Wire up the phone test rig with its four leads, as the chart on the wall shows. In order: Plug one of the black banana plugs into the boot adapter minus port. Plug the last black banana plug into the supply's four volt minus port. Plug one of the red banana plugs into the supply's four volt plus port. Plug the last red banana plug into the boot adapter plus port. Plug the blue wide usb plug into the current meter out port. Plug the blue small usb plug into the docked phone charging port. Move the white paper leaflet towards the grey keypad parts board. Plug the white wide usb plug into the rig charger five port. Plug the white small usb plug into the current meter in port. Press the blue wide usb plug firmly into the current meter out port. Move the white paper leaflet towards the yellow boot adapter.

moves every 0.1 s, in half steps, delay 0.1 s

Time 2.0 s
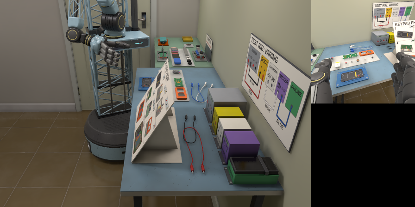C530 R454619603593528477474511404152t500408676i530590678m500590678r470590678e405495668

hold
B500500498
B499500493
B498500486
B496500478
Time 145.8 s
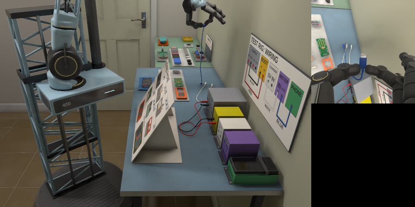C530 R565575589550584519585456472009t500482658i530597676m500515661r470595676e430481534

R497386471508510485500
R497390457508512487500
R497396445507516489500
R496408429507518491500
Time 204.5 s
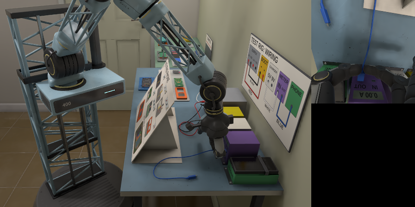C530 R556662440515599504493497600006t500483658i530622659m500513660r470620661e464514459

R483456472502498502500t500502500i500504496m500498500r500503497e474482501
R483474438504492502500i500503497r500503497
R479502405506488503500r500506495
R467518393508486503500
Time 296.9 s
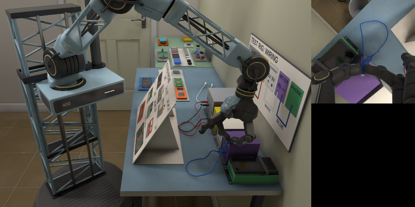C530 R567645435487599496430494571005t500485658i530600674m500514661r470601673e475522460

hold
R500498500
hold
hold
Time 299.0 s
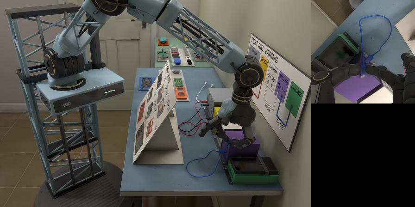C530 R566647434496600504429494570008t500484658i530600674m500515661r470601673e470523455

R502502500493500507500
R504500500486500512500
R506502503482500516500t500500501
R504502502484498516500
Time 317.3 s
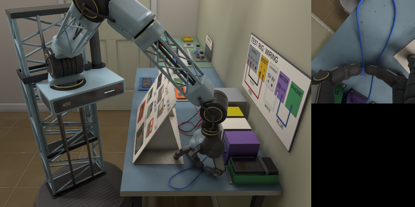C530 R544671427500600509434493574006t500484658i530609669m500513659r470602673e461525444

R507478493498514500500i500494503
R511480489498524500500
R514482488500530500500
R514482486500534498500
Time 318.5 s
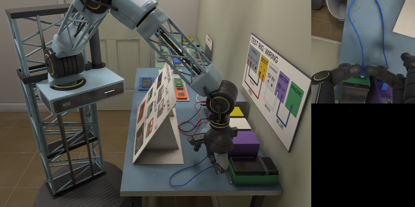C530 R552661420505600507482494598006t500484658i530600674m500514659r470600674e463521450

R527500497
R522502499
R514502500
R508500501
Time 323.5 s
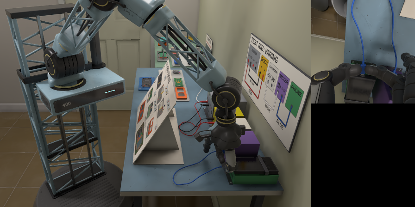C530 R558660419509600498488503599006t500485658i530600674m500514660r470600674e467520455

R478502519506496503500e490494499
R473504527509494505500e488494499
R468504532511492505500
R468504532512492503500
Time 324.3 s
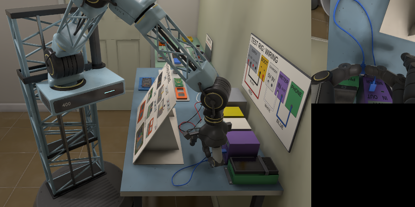C530 R548661429505599509480492598006t500485658i530600674m500514660r470600674e461517453

R478516530510494503500
R484518528508494503500
R490520519506496503500
R495520509504498500500
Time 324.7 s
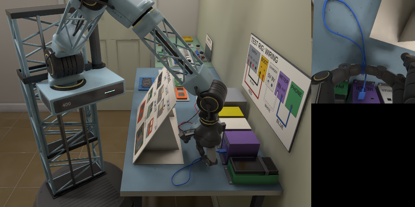C530 R544665435502599516476485596006t500485658i530600674m500514660r470600674e460519450

R498512504
R498504502502500500500
hold
hold
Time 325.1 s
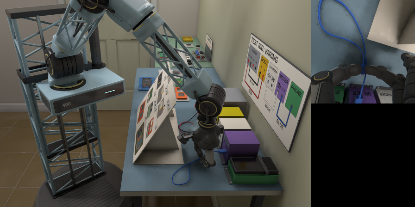C530 R543667437501598518475483595006t500485658i530600674m500514660r470600674e461520449

hold
R499500508500496500500
R500504516498492502500
R500506520
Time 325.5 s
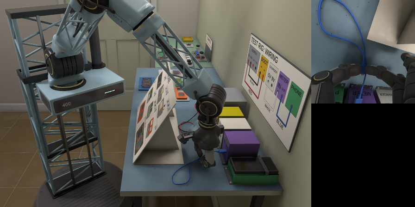C530 R543667437501598518474483595006t500485658i530600674m500514660r470600674e461520449

R498506518
R497508510
R496510503500498502500
R498512502
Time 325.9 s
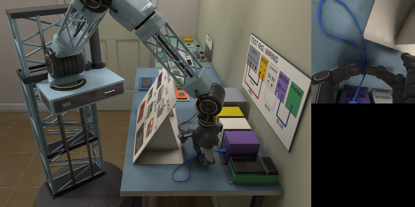C530 R543669441500599517472483594006t500484658i530600674m500514660r470600674e462520450

R500510500
R500508500
R500508500500500502500
R500508500
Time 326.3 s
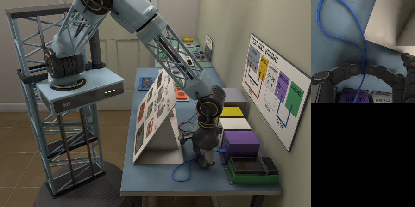C530 R543671441499599517471483594006t500485658i530600674m500514659r470600674e463521450

R500508500500500502500
hold
R500508500
hold
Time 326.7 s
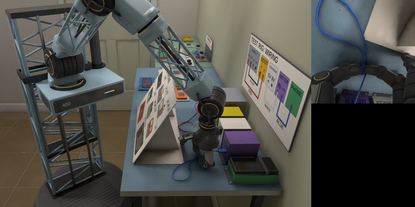C530 R543672441497599517471483594006t500485657i530600674m500514660r470600674e464522450

hold
R498502500
R498496500
R498490500
R500482500
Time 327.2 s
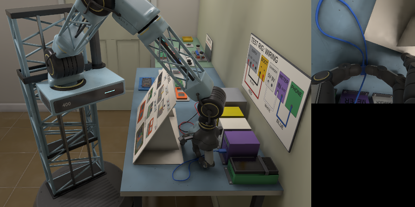C530 R542672441497599517471483594006t500485658i530600674m500514660r470600674e464522450

R502478502
R504478502
R501482506
R499488510
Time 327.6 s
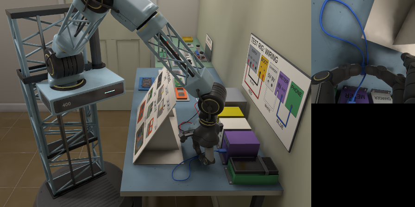C530 R543668441497599517471483594006t500485658i530600674m500514660r470600674e463520451

hold
hold
hold
hold
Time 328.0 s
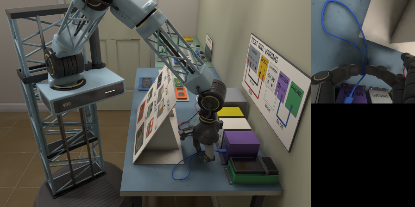C530 R543666442497599517471483594006t500485658i530600674m500514660r470600674e462519452

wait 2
R499502494
R499506488
R500508480
R501508476
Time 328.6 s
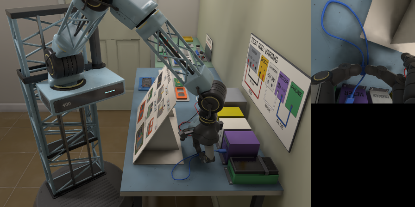C530 R542667441497599517471483594006t500485658i530600674m500514660r470600674e462519451

R501502476
R502498480
R506490487
R505482495
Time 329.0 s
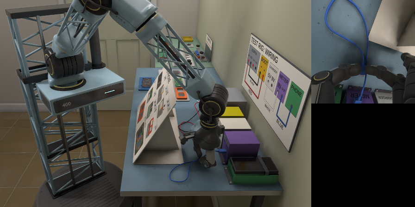C530 R543668437497598517471483594006t500485658i530600674m500514660r470600674e462521449

R504476502
R501476508
R501484508
hold
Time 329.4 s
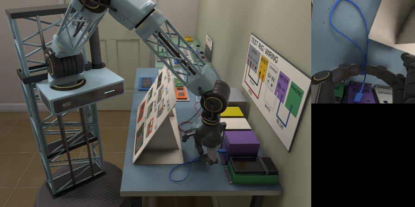C530 R544664436497599517471483594006t500485658i530600674m500514660r470600674e461520450

hold
hold
hold
R495500505500498500500
R490502513500496500500
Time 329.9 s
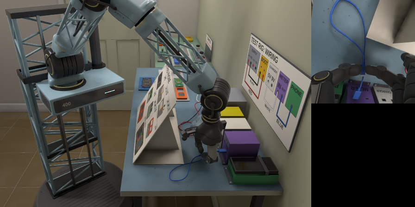C530 R544663437497599517471483594006t500485658i530600674m500514660r470600674e461519450

R488506513
R489510509500498500500
R492518503
R496522502e512508501
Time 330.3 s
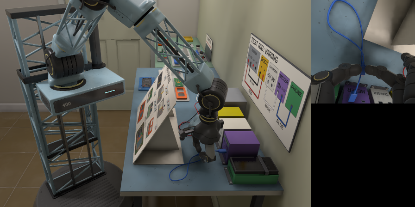C530 R542664439497599517469483594006t500485658i530600674m500514660r470600674e461518451

R500524500e514510500
R502522502
R498516500
R498508500
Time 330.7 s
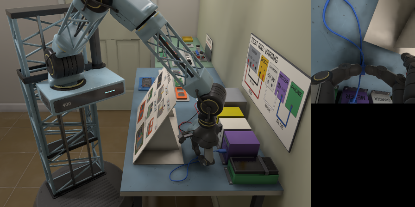C530 R541669440497598517469483594006t500485658i530600674m500514660r470600674e463520450

R500502500
hold
hold
R500502498
R500502496
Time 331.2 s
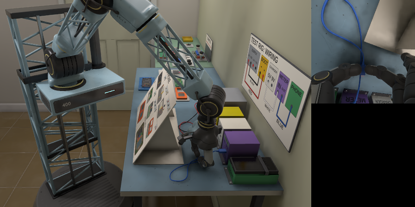C530 R541670440497599517469483594006t500485658i530600674m500514660r470600674e463521450

R500504496
R500504498
R500504500
R500506500
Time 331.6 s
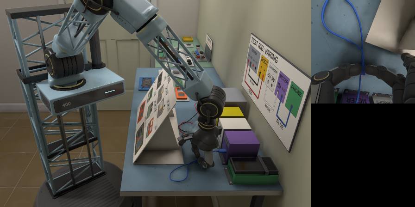C530 R541671439497599517469483594006t500485658i530600674m500514660r470600674e463521449

R500506500
R500508500
R500508500
R500508500
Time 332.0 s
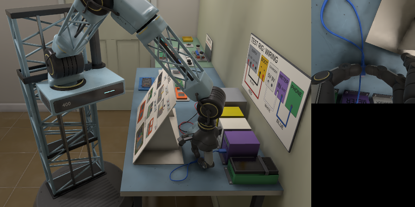C530 R541671439497599517469483594006t500485657i530600674m500515660r470600674e463522449

hold
hold
R500504500
R498504502
R498504504
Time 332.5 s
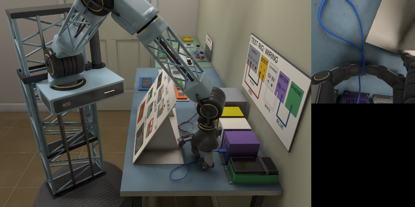C530 R541672439497599517469483594007t500485657i530600674m500515660r470600674e464522449

R497504506
R499502506
R497500506
R497494506
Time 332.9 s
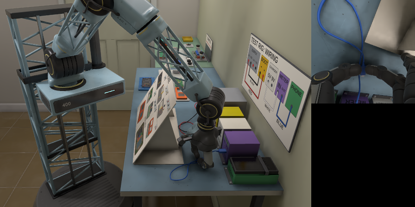C530 R541672440497599517469483594006t500485658i530600674m500514660r470600674e464522449

R500486504
R500474500
R500468498
R500466496
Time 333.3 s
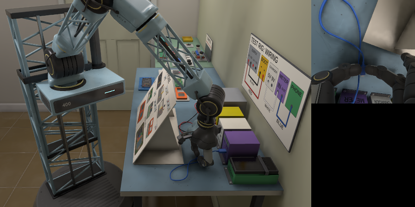C530 R541669440497599517469483594006t500485658i530600674m500514660r470600674e463520450

R500472496500498502500
R500482496
R502492498500500500500
hold
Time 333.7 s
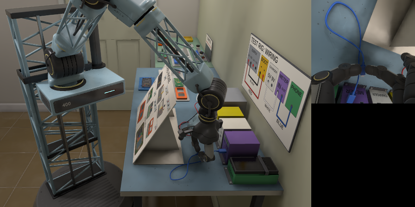C530 R541664440496599517469483593006t500485658i530600674m500514660r470600674e461518452

R500500500
hold
R503498490500502498500t500505497i500502499m500492496r500501499
R511494473502508496500t500508496i500501500m500488494r500500499
R519490456505514495500i500498501m500487493r500498500
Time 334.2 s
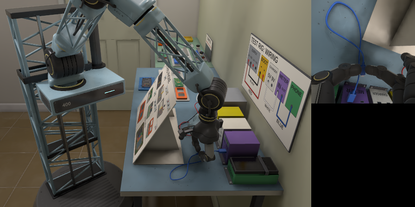C530 R542663439497599517469483594006t500485658i530600674m500514660r470600674e461518451

R525488447507516493500i500496502r500496502
R529488443507516493500t500508495i500495502r500496502
R530488439507518493500
R529490447507516493500i500497501r500498501
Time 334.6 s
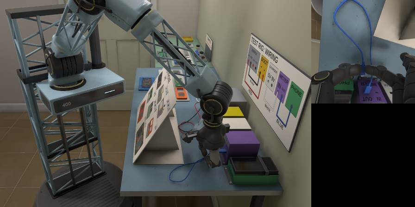C530 R546661431502598520477481595006t500485658i530598675m500514660r470598675e459521446

R527494459505512495500
R529498473502506496500
R530502484502504498500
R530504487
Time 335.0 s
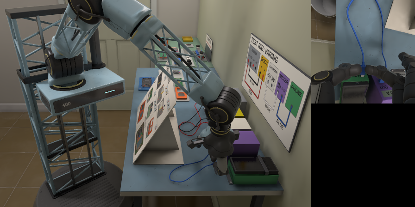C530 R552660421508597524486477596006t500485658i530595676m500514660r470596676e459526441

R527504491
R521504496
R510502497498500498500
hold
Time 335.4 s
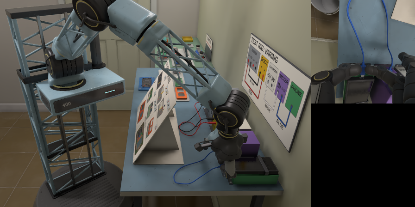C530 R558661419508597525486477596006t500485658i530595676m500514660r470595676e462531440

hold
hold
R500500502
R502500502498498500500
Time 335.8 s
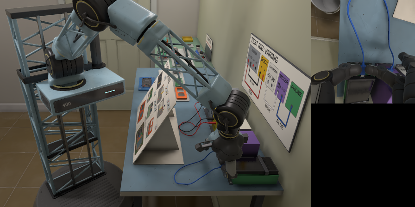C530 R558661418509597524486478596006t500485658i530595676m500514660r470595676e462530440

hold
R504500500
hold
hold
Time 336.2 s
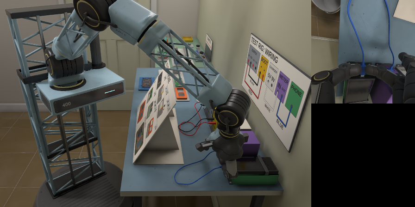C530 R559661419509597523485478597006t500485658i530595676m500514660r470595676e462530440

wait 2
R502498500
hold
R502500500
hold
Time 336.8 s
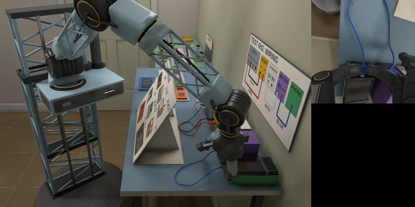C530 R559661419509597523485478597005t500485658i530595676m500513660r470595676e463530440

hold
R502500500
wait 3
R502500498500498500500
hold
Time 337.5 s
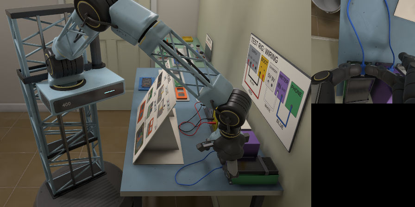C530 R559661419509597523485478597006t500485658i530595676m500513660r470595676e463531440

hold
R502500500
hold
hold
R500500500498500500500
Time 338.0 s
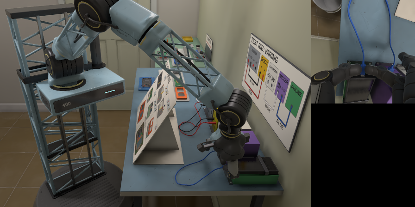C530 R559661418509597523484478596006t500485658i530595676m500514660r470595676e463531440

R500500502496500500500
R500500502494500501500
R500498502492500503500
R500498502490502503500
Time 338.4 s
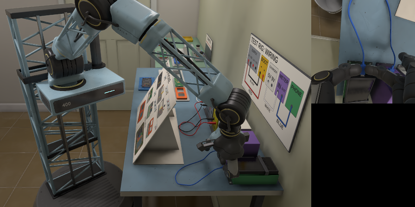C530 R559661418509598520484481597005t500485658i530595676m500514660r470595676e463530441

R500500502490502501500
R500500502490500501500
R500500502492500499500
R500500502492500499500
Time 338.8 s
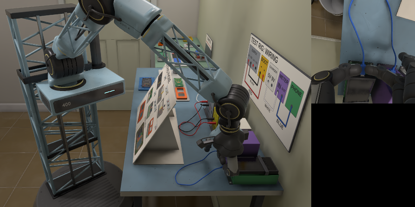C530 R559661419508599514485488598005t500485658i530595676m500513660r470596676e465527445

R500500500
R502500500496500502500
hold
hold
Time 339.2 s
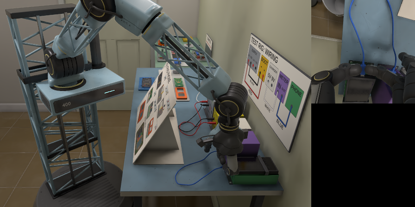C530 R559661419508599510485491599005t500485658i530595676m500514660r470596676e465525447

hold
hold
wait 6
R502500498t500509494m500488494r500498501
hold
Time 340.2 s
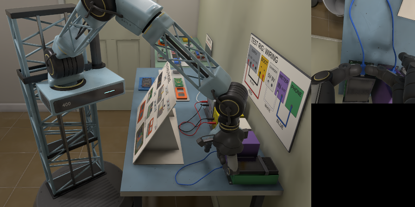C530 R559661419508599510485491599005t500485658i530595676m500513660r470596676e466525447

hold
hold
hold
R504502500
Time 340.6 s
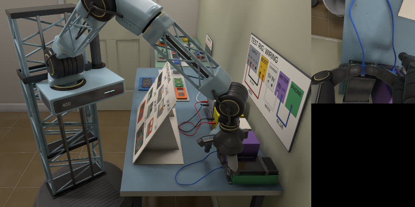C530 R559661419508599510485491599005t500485658i530595676m500514660r470596676e466525447

hold
hold
hold
hold
hold
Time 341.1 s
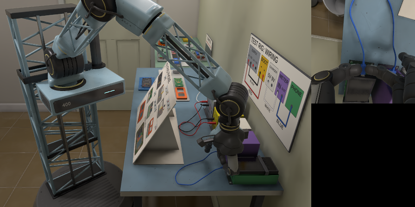C530 R560661419508599510485491599005t500485658i530595676m500514660r470596676e466526447

R504500500t500508495m500486492
hold
hold
R502500500
hold
R500500498
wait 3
R502500498
R502500498500500500500
hold
R504500498500498500500
hold
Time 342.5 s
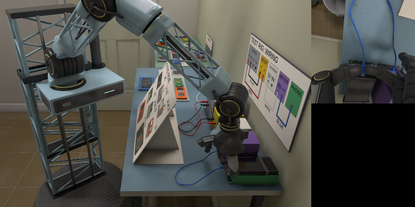C530 R560661418508599510485491598005t500485658i530595676m500514660r470596676e466526447

hold
hold
hold
R500500498t500510494m500483489
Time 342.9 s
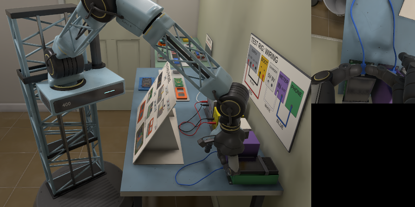C530 R560661418508599510484491598005t500485658i530595676m500514660r470596675e466526447

R500498498502500500500m500482489
Rt500511494m500481489
R500498500
R500496500
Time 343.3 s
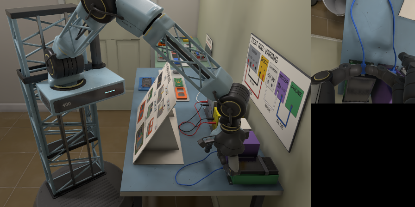C530 R560661418508599511484490598005t500485658i530595676m500514660r470596676e466526446

R500496500
hold
R500496500
hold
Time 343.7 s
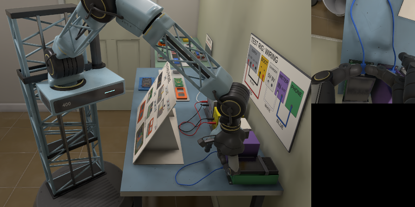C530 R560660418507599511484490598005t500485658i530595676m500514661r470596676e466526447

hold
hold
hold
R500496498498502500500
hold
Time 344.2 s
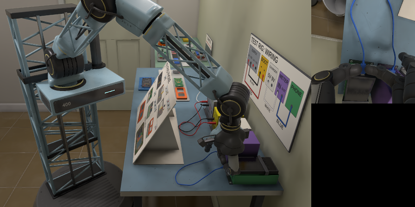C530 R560660418507599511484490598005t500485658i530595676m500514661r470596676e466526447

R500496496
hold
hold
R500500496
R502500496
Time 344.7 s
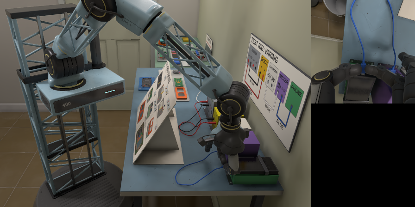C530 R560660418507599510484491598005t500485658i530595676m500514661r470596676e466526447

R502500496500500498500
hold
hold
hold
